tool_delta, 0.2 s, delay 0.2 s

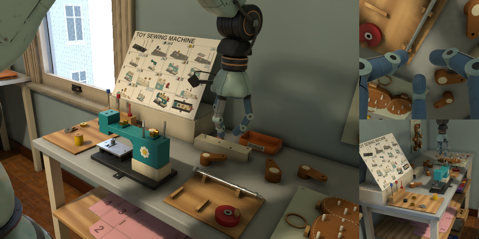R 129 270 630, 0 100 0, 61 0 79, 30, tips 0 -23 147, 20 11 146, -20 11 147. Base. Camera 435, 2 37 93, 100 -5 0

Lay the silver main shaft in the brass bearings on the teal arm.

R495501593499499498501i500500500m500500500 B500500500
